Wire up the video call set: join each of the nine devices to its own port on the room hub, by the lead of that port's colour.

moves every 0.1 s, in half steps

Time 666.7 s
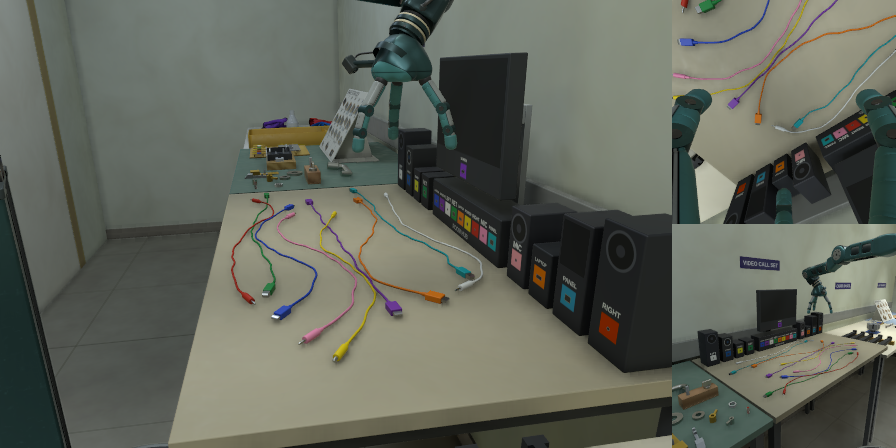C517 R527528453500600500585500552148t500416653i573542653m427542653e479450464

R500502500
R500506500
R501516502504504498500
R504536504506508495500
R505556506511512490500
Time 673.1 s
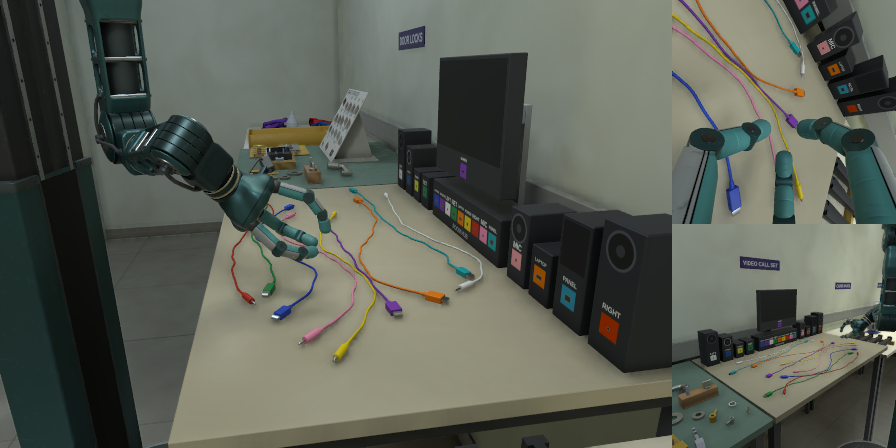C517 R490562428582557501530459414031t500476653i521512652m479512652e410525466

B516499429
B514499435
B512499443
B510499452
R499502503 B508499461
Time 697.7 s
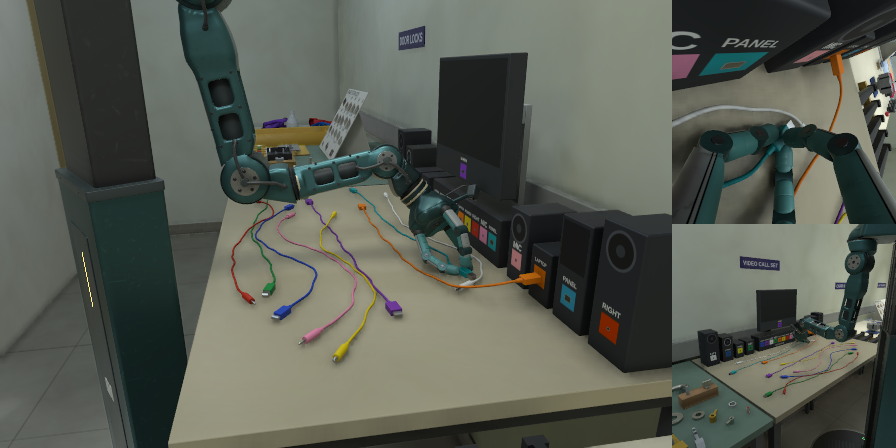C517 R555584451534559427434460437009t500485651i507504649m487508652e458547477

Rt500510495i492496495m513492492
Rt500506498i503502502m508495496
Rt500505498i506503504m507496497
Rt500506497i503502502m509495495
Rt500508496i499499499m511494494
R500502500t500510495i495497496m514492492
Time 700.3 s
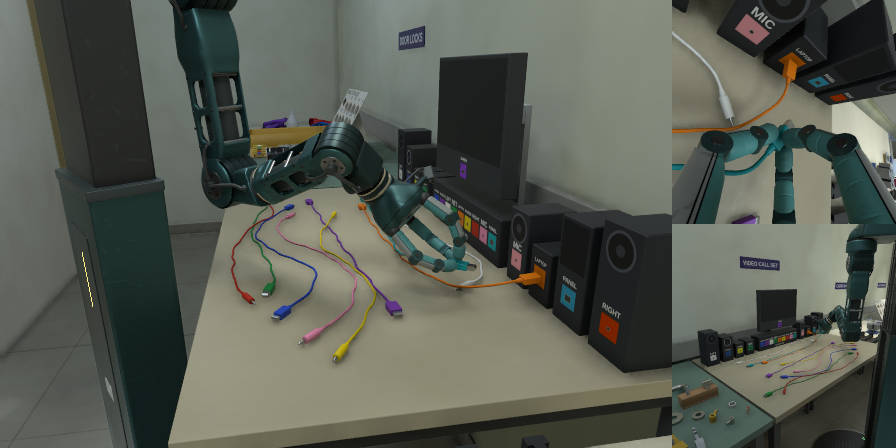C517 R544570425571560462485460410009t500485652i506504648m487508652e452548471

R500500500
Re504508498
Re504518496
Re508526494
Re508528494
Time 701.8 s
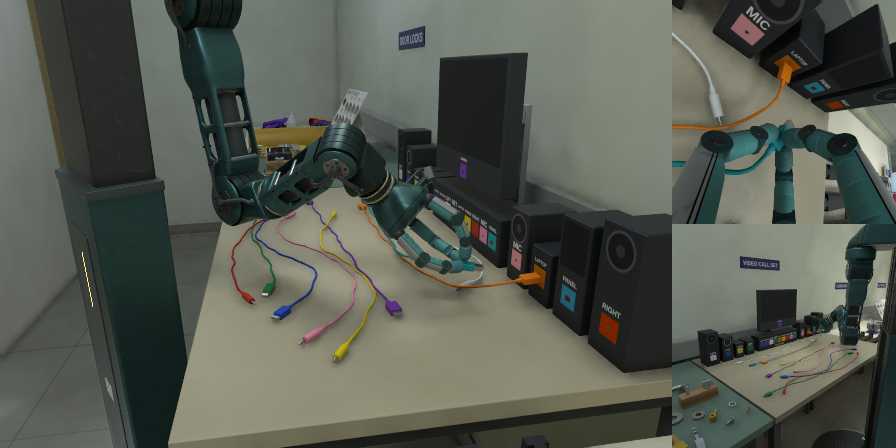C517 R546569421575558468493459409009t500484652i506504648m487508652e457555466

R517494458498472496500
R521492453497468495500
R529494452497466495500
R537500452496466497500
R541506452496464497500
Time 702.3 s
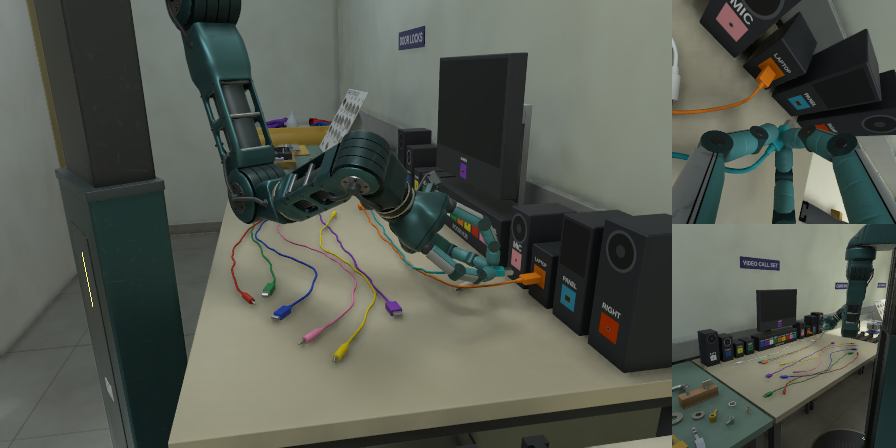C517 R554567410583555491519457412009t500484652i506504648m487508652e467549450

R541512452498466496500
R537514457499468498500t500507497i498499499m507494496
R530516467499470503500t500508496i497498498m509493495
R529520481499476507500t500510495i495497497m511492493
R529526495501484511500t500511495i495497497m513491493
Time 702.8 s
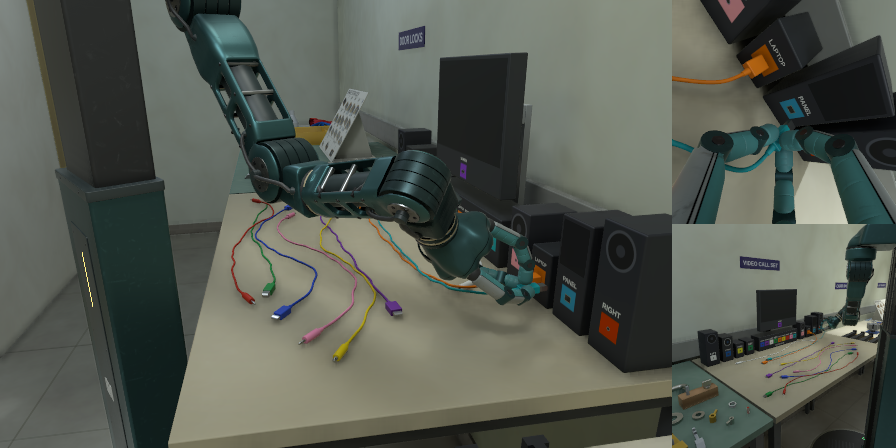C517 R563571402582555513542457420005t500485652i503502646m487508652e480536433

R529526503503492510500t500506497i501501501m507494496
R523522506501496506500t500507497i501501501m509493495
R513514503t500504498i505503503m506495497
R504506500m506495497
Rt500505498m506495497
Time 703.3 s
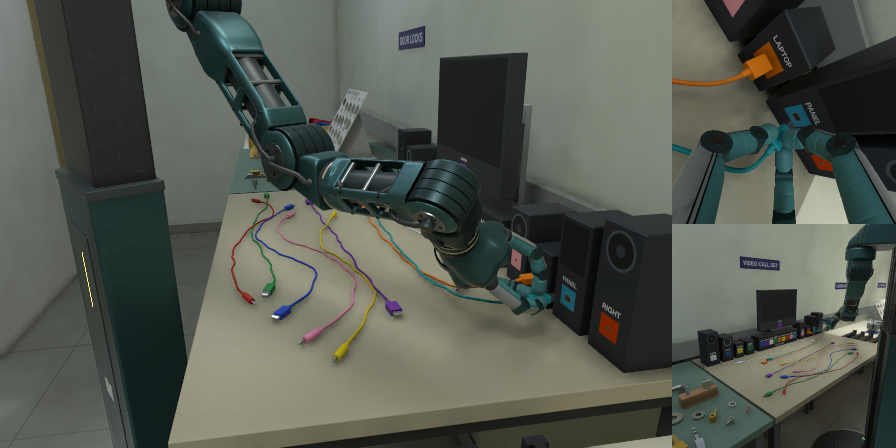C517 R567574403580558516545459421009t500484652i506503648m487508652e486530429

Rm506495497
Rm506495497
R510504502501502502500m506495497
R519504502501504502500m506495497
R521504501m506495497
R516504501m506495497
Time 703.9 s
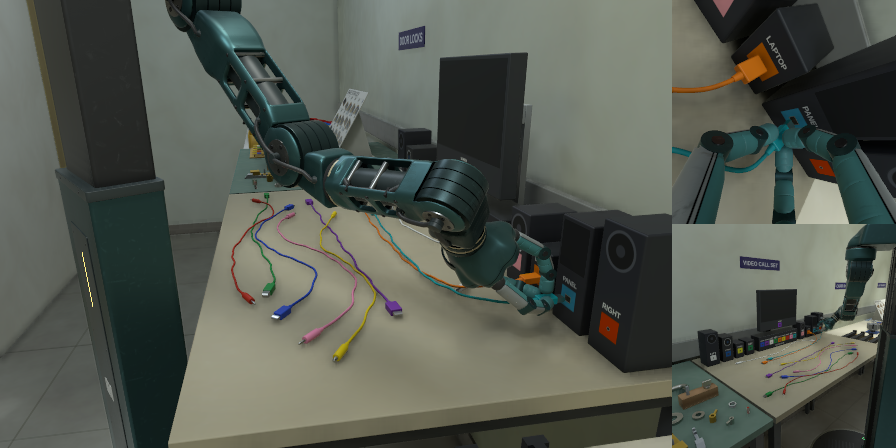C517 R569575403579559515544460420009t500484652i506504649m486508652e488529429

R514502502m506495497
R513502503m506495497
Rm506495497
Rt500506497i499499499m507494496
Rt500507497i497498499m509493495
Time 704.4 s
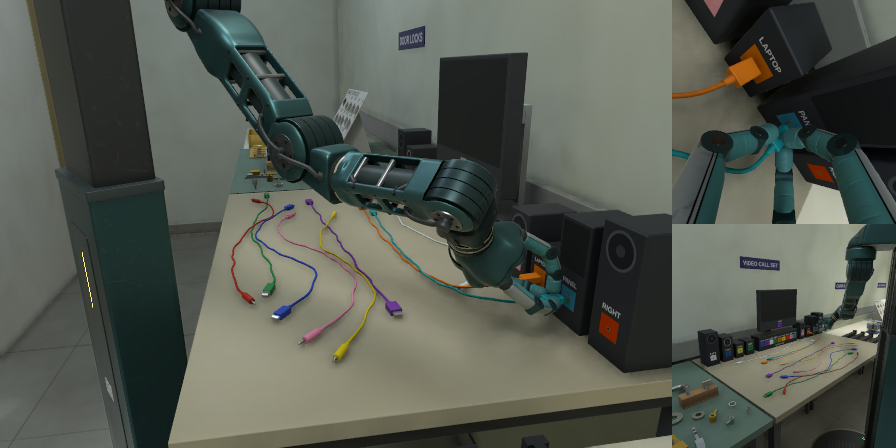C517 R572575403579559514544460420008t500485652i506503648m486508652e489527429

Rt500509496i496498498m510492494
R504502503t500513494i492495495m515490491
R508502503t500522487i483490485m526484480
R513502503t500530479i476486476m536478467
R517504503i479488479m536478467
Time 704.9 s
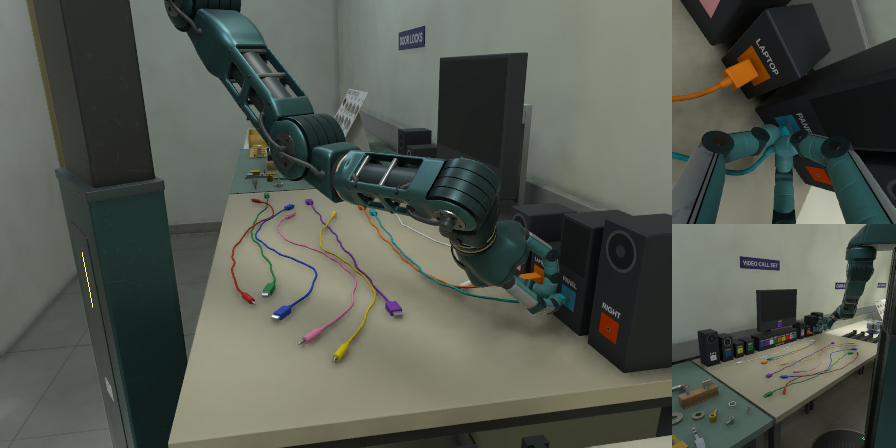C517 R573575403579559514544460420004t500486651i498499643m487507651e490527429

R517504503t500530479i482490483m536478467
R521504505t500528481i497498500
R525504505i503502507
R528506506
R528508506t500526482m533481471
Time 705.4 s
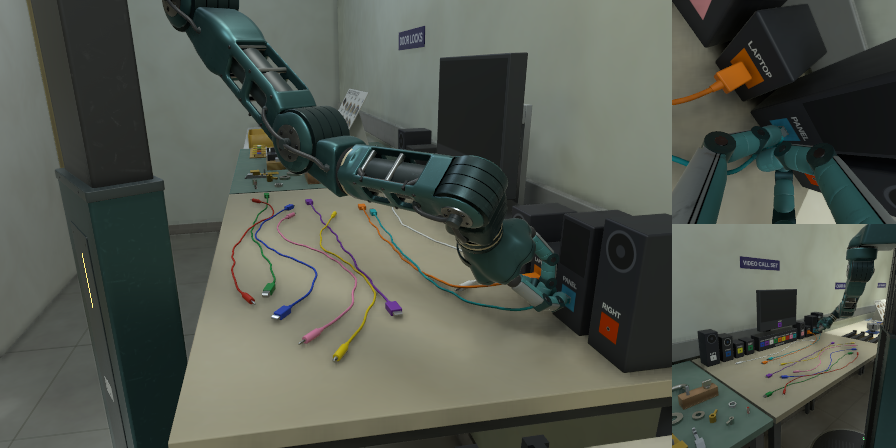C517 R574574403579560514544460420013t500488651i484491633m489507651e492524428

Rt500523485i504502503m529483476
Rt500518489i508505507m524486483
Rt500514492i511507509m519489487
Rt500511494i511506508m516491490
Ri507504505
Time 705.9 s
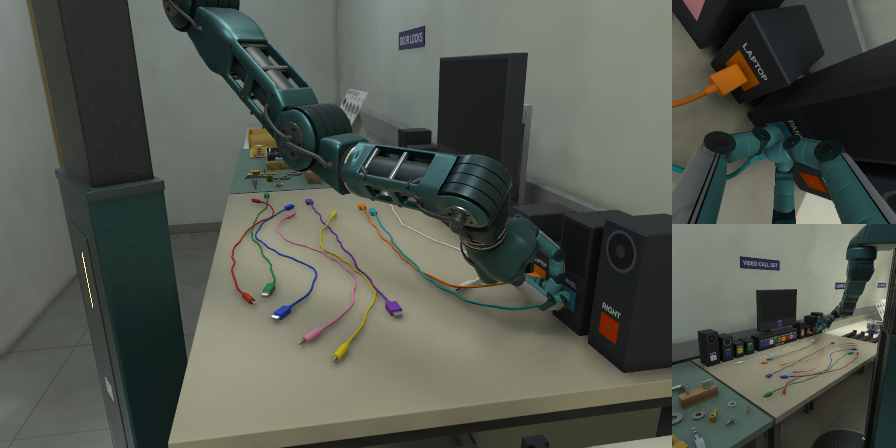C517 R576574403579559514544460420006t500489650i492495639m489507651e493523428

Rt500515491i501501501m522487485
R508510503t500522486i494497495m529483477
R504510503t500525483i491495491m533481472
R499510503m533481471
R495510503i497498497
Ri501501502m532481472
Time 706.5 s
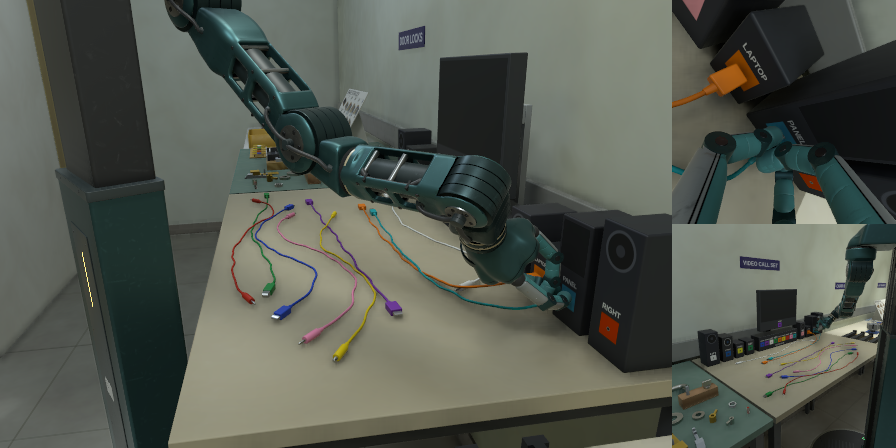C517 R576574403580559514544459420012t500489650i483490631m489507651e492525428

R495510503t500524484i503502504m532482473
Rt500523485m531482474
Rt500521486i503502503m529483476
Rt500518489i506503506m525486482
Rt500516490i507504506m523487484
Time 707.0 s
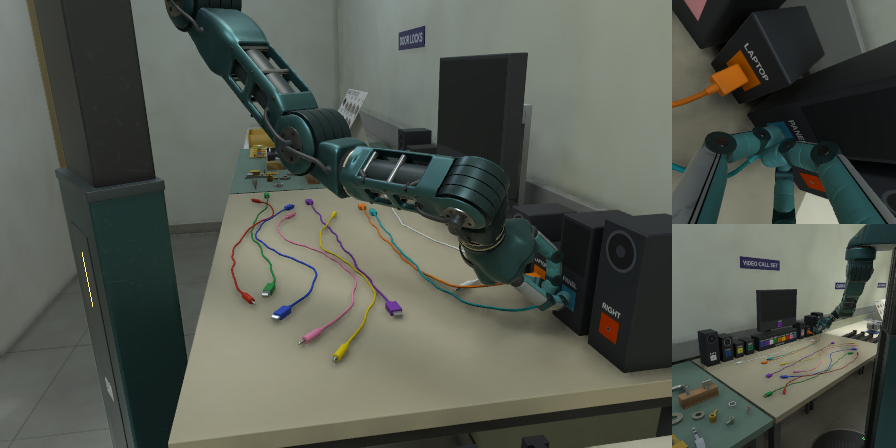C517 R575574403580558514544459420009t500489651i488493636m489507651e492525428

R498510501t500508495i512507509m515492491
R496510502t500496500i522513513m501499498
R485512501501502502500t500490502i528516514m493504501
R473514500501504502500t500489502m491505502
R470512497500506500500t500491502
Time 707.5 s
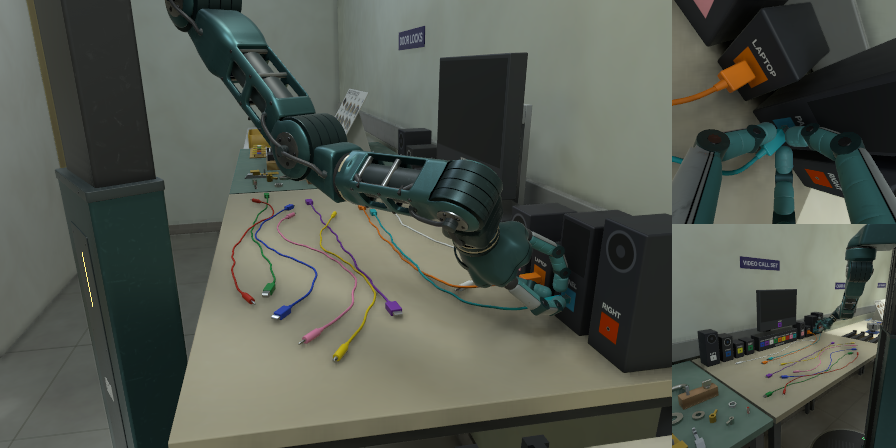C517 R573575403580559513543460419019t500480652i513507651m484509652e490528429

R474508497500506500500t500496501
Rt500501500m499500500
R496504500t500502500
hold
hold
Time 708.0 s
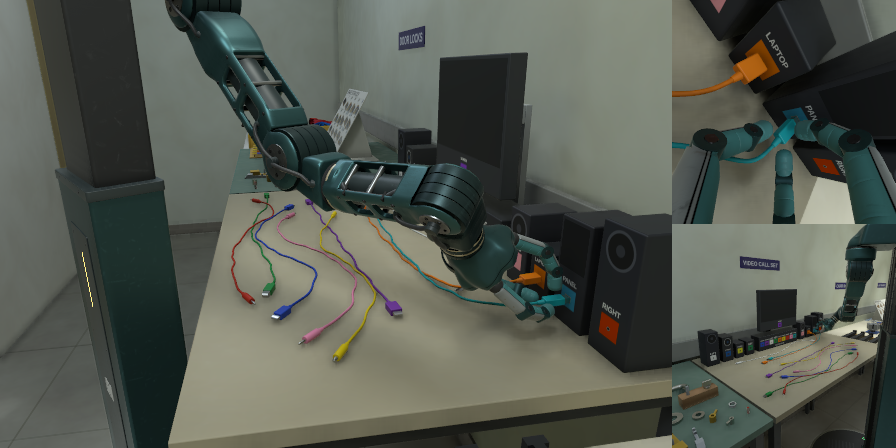C517 R570576403580559511541460418027t500478653i518511652m481511653e486531431

R497504499501500488500t500505500i497498501m504498500
R496508500503500479500t500506500
R494510501503500474500t500506500i496497500m504497500
R494510501504500473500t500506500i495497500m505497500
R494510501504500473500t500506500i495497500m505497500
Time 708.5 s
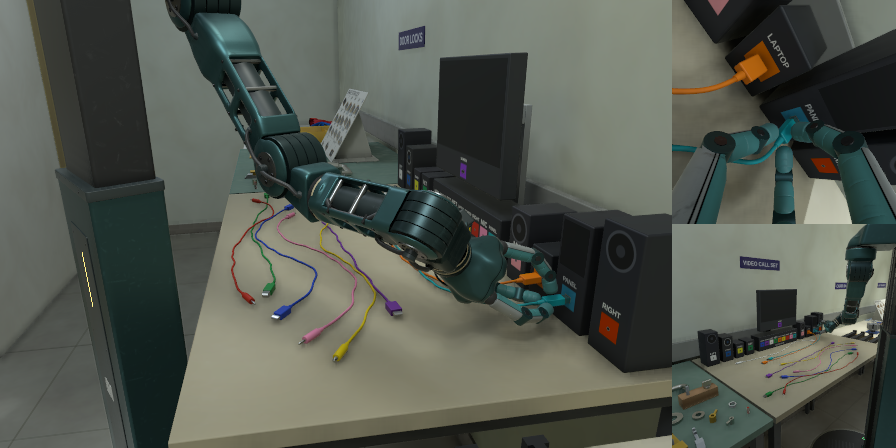C517 R569577403589544512534455417015t500486653i514508653m485508653e482534432

R494512501503500474500t500501500i495497500m505497500
R497508499501500484500t500504498i495497498m504497498
Rt500506497i494496496m507496496
Rt500508497i493496496m507496496
R501500502500500500500i494496496
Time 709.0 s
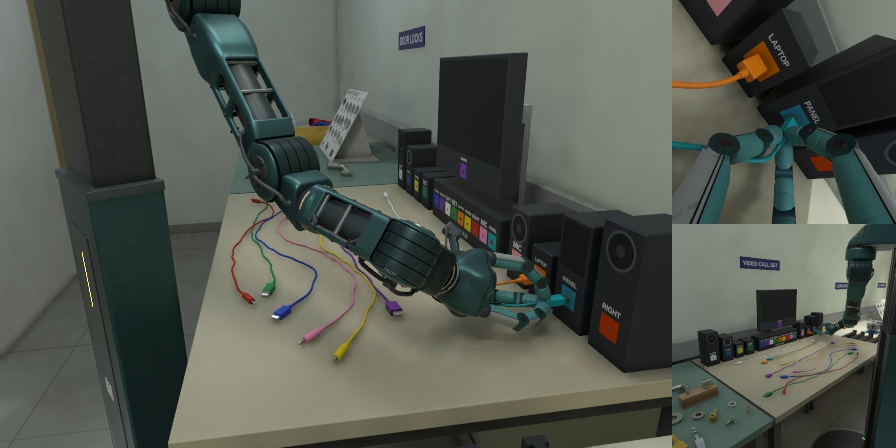C517 R568578403594533513528453417005t500489652i508505651m490506652e480535431

R500496500t500508497i493496497m508496496
R502494499t500508496i493496496m509495495
R506496499t500509495i492496496m510494494
R512498501t500510495i491495495m512493493
R517500503i490494494m513493492
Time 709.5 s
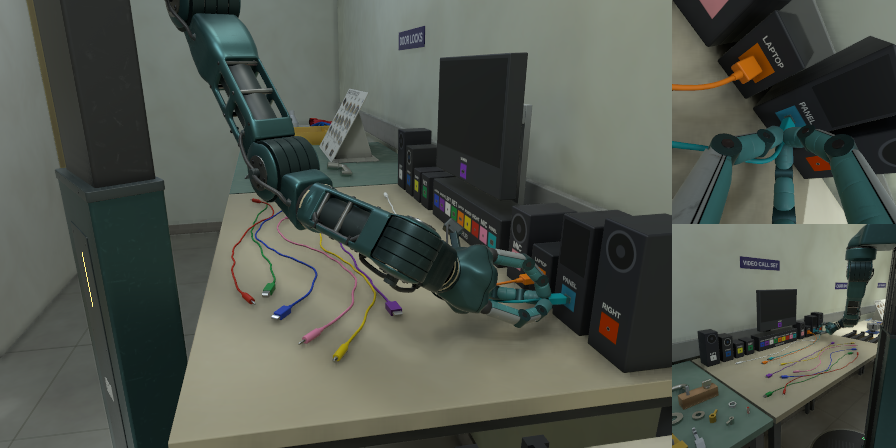C517 R568576403594533513528453416002t500491652i506504650m490506652e480535431

R522500504t500511495
R528500506t500510495i491495495m513493493
R530502507t500509495m512493493
R536502509i492495495
R535500507i493496496m512493494
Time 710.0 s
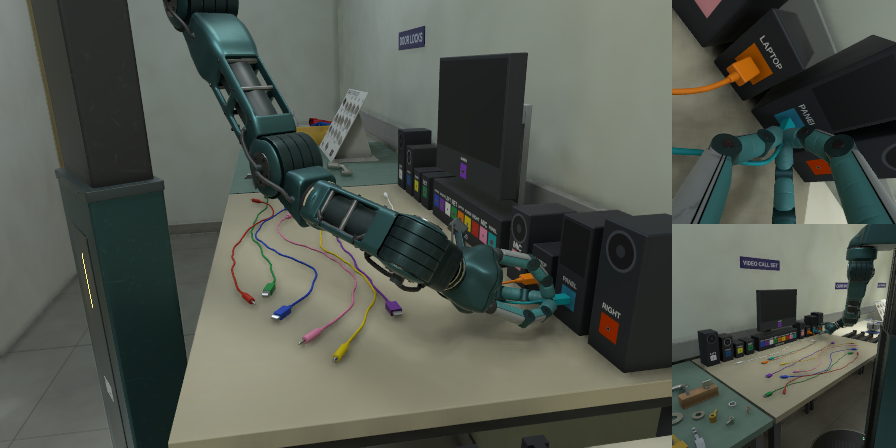C517 R570577403593534513528453416002t500491652i506503650m489506652e482534431

Rt500511495i491495495m514492492
Rt500514493i487492492m518489489
Rt500515492i486492491m519489488
hold
R525498505t500514492
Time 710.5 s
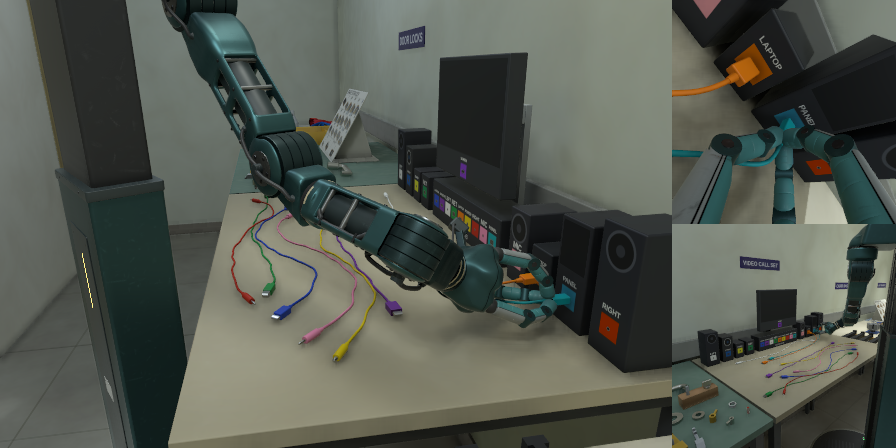C517 R570577403593534512528454416002t500491652i505503649m489506652e482534431

R518500504
R511500504
R506500504
R504500503
hold
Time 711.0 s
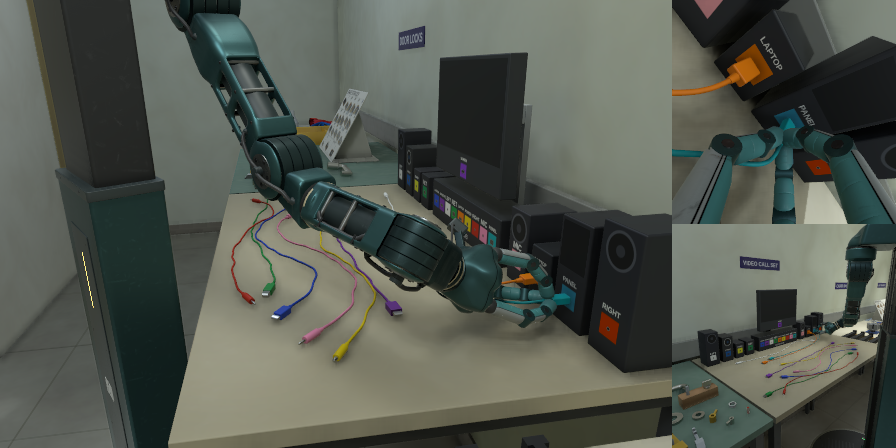C517 R570577403593533513528453416001t500492652i505503650m489507652e481535431

Rt500513493i488493492m518490489
hold
Rt500512494i489494493m517490490
R505498502498500510500t500506496i494497496m511493493
R503498501497500521500t500495499i505503500m501499497
R503496501496498527500t500488501i513507503m493504500
R501498502496498527500t500487501i514508503m492505500
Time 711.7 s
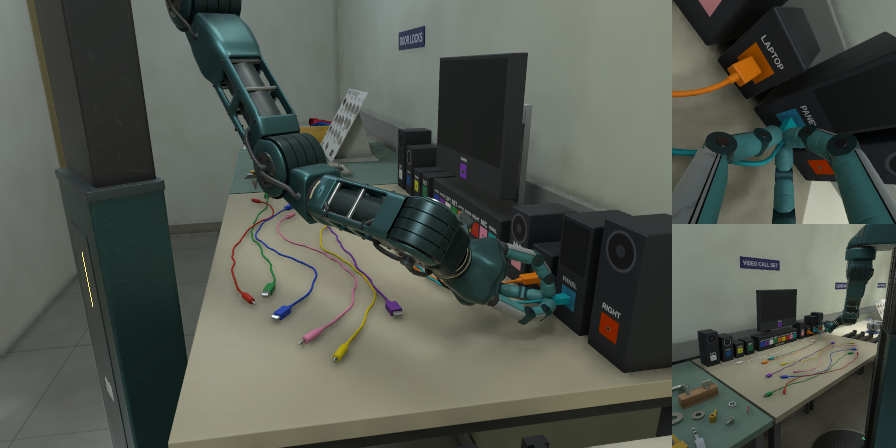C517 R570576403589544512534455417009t500486651i509505650m488507651e483534431

R498498501497500526500t500491501m492505501
R497498499497500526500t500497500i504502501m497502501
R499498498497500517500
R500502500
hold
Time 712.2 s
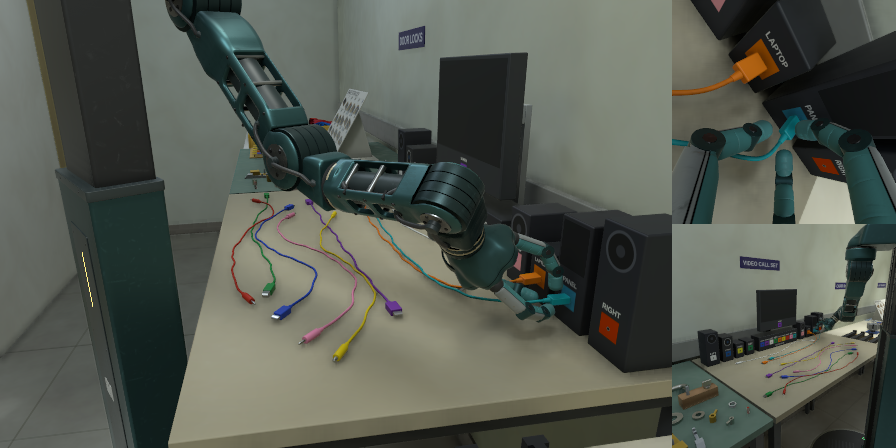C517 R569576403580559511541460418027t500478652i519511653m481511653e486531431

hold
R496490500t500503500i498499500m503498500
R490478498t500502499i496498498m504498498
R480462496501502497500t500507498i490495496m509495496
R472456503499502494500t500501500i498499499m502499499
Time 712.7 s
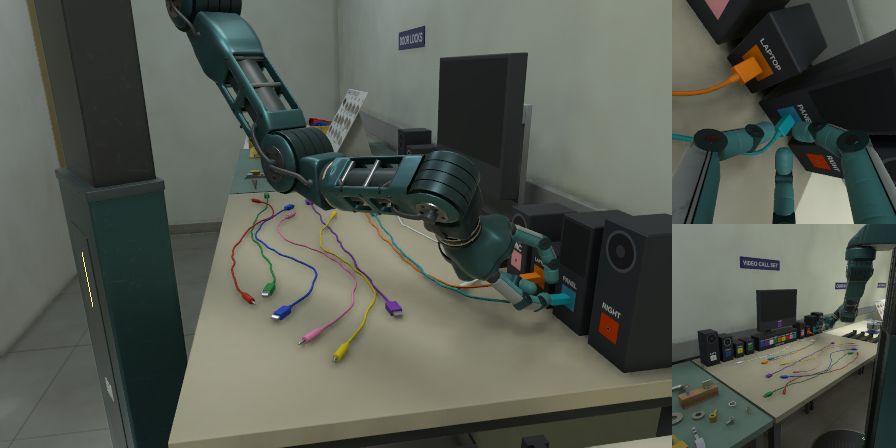C517 R568573403580559511541460418021t500480652i516509652m484509652e485533431

R468464534498502483500t500505498i494497497m507496497
R468476570496500475500t500498501i504502502m496502502
R467482595498496474500
R469482603497494477500
R474484605498492483500t500499501
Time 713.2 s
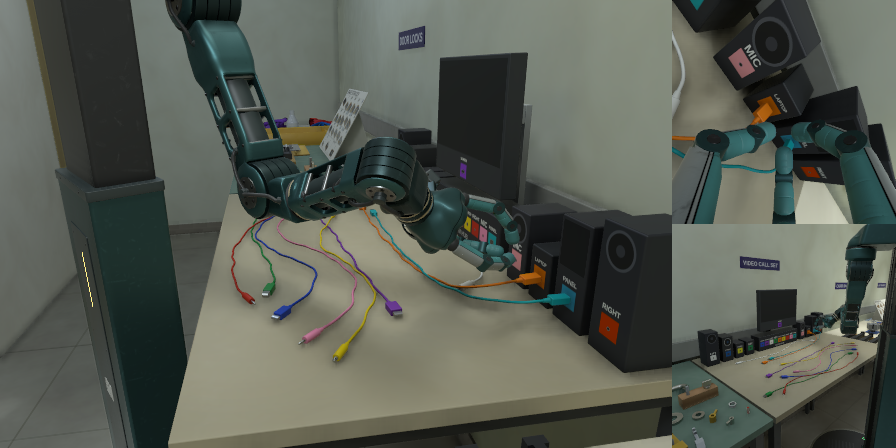C517 R559563420589544510533451420020t500481652i516509652m484509652e471547447

R479488605500488487500
R483492605500486491500
R484496606499484494500
R486500606498482496500
R489504606499480498500
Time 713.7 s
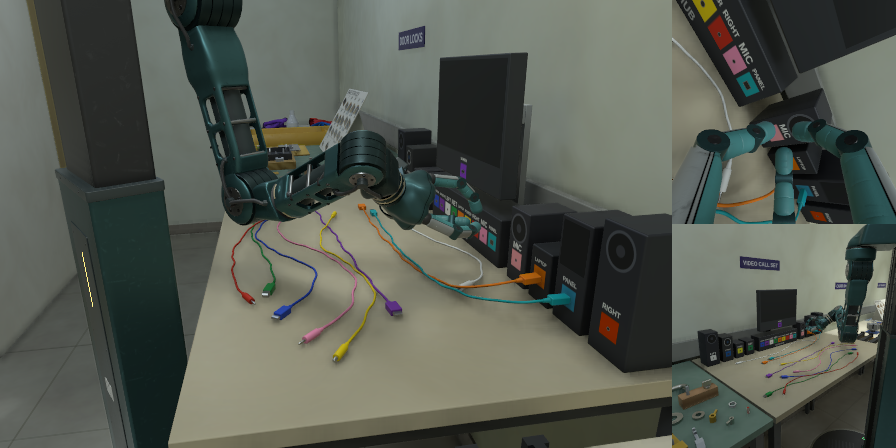C517 R554561448590537521539447424021t500481653i516509652m484510652e462553462

R491508606498478501500
R491512606499476503500
R490514604497476504500
R488514605497474504500
R486512606497474504500
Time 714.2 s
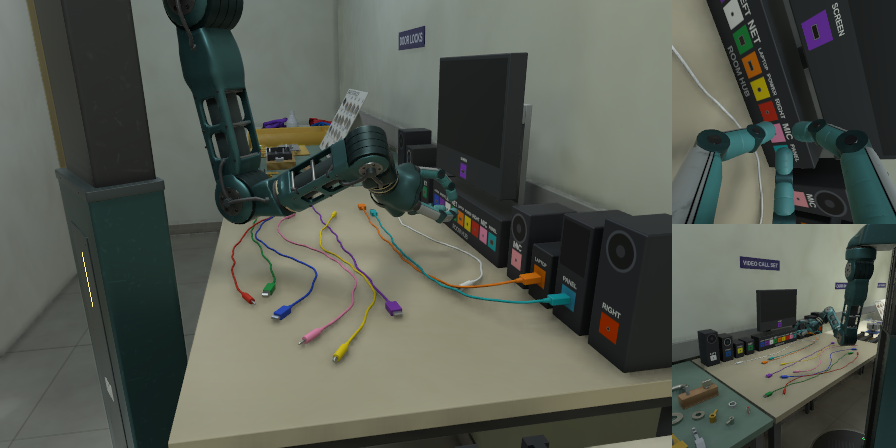C517 R551563476584540538555447435021t500481653i516509652m483510652e457555470

R485510604499474503500
R482506603499472503500
R478504603499472503500
R475502602499472503500
R474500603500472504500
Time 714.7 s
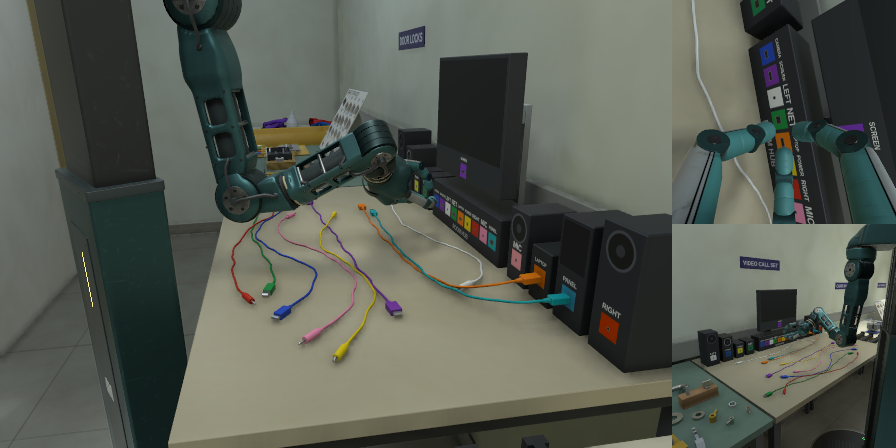C517 R546564504571543556570447451021t500481653i516509652m483510652e456555474

R473500601500472504500
R471502602500472504500
R470506600498472505500
R471508602497470508500
R474514603496470509500
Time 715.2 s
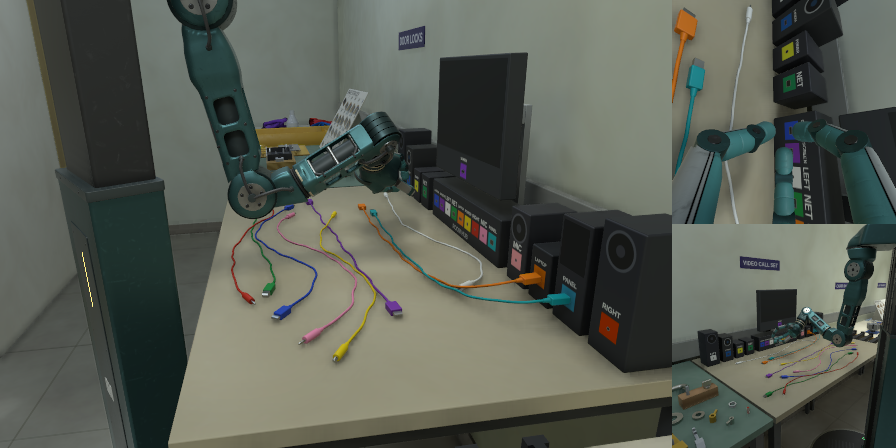C517 R537565532553547571582451471021t500481653i516509652m483510652e461554478

R478518603495470507500
R484524602495470507500
R491528601493470508500
R499532599493470508500
R506532596492470506500
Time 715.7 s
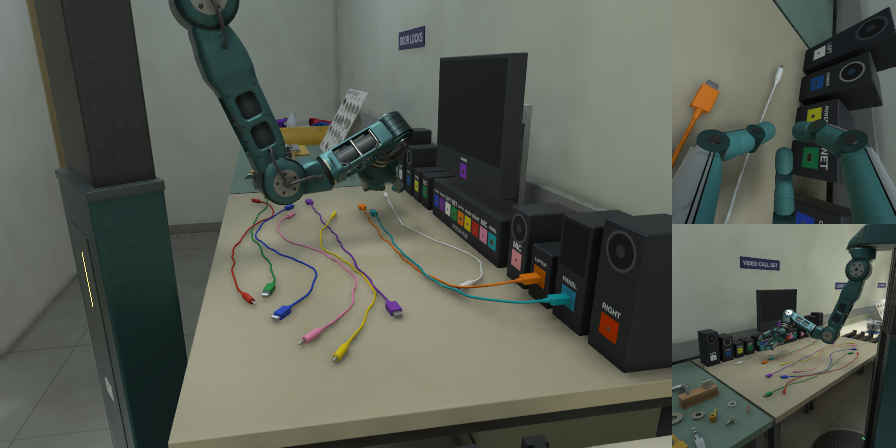C517 R533570556532554578589455495021t500481653i516509652m483510652e474550488

R508528583494474505500
R508524570496476504500
R506518551496482504500
R503512537496488502500
R501508520498494501500
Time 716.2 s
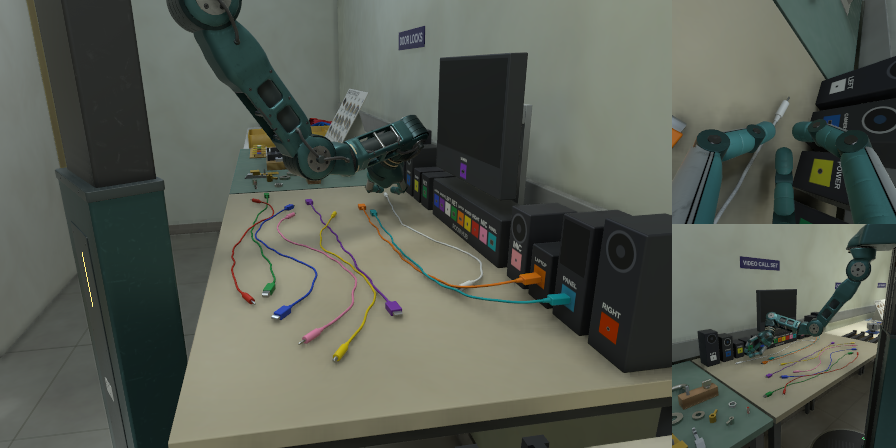C517 R534577576512559580590460516021t500481653i516509652m483510652e487542499

hold
hold
hold
R500506513500498500500
R501510529500496500500
R502514539500496500500
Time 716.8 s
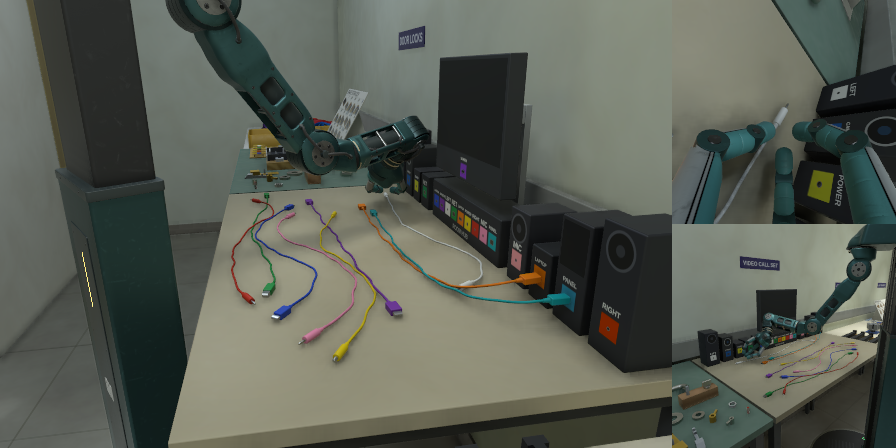C517 R534577578510559580590460518021t500481653i516509652m483510652e488540502

R503518541499496498500
R502522535
R504524525
R503524514
R501522506
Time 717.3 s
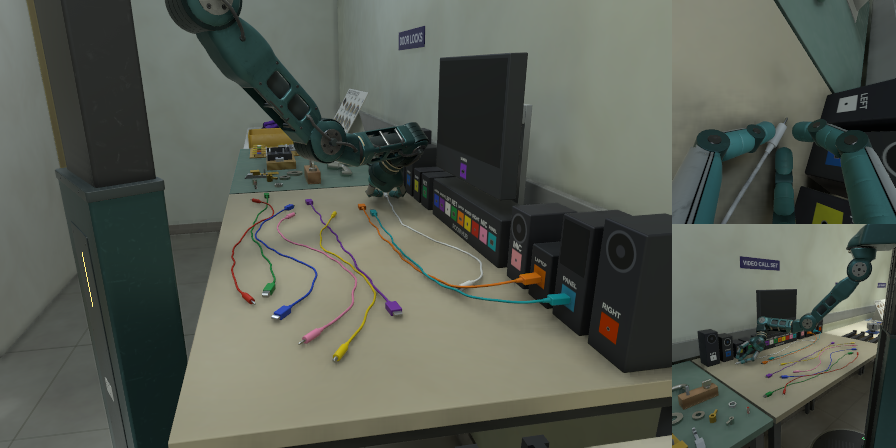C517 R535583587508559580589459521021t500481653i516509652m483510652e492535507

hold
R500508500
hold
Rt500498501m500500501
Rt500507501i496498501m506497501
Rt500514496m511494495
